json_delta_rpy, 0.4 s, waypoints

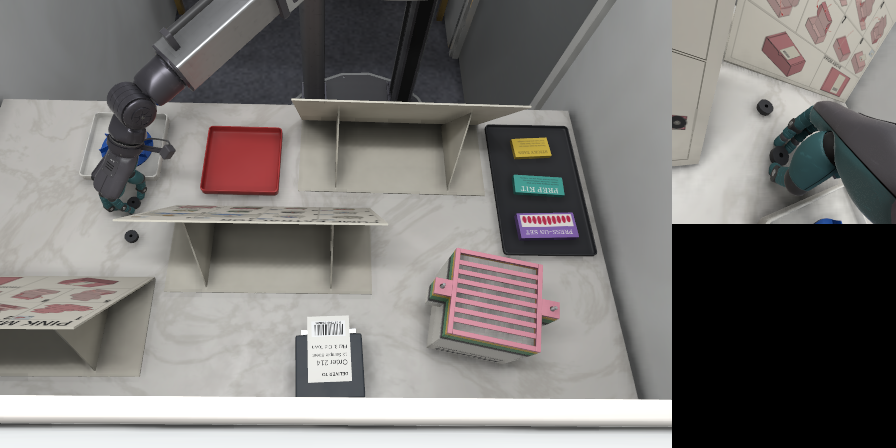R 590 -565 16, 0 0 -100, 77 -64 0, 21, tips 14 29 122, 24 64 122, 6 66 122, -8 28 64, -18 31 56. Base. Camera 1035 -166 902, -40 4 -92, 3 100 3

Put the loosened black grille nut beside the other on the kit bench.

{"arm": {"position": {"x": -0.7, "y": 0.6, "z": 2.3}, "grip": 0.37, "thumb": {"thumb_x": 0.1, "thumb_y": -8.7, "thumb_z": -0.1}, "index": {"index_x": 0.0, "index_y": 8.1, "index_z": 0.0}, "middle": {"middle_x": 0.0, "middle_y": 6.9, "middle_z": 0.1}, "ring": {"ring_x": -0.1, "ring_y": 0.0, "ring_z": 4.9}, "little": {"little_x": 0.7, "little_y": 0.0, "little_z": 5.8}}}
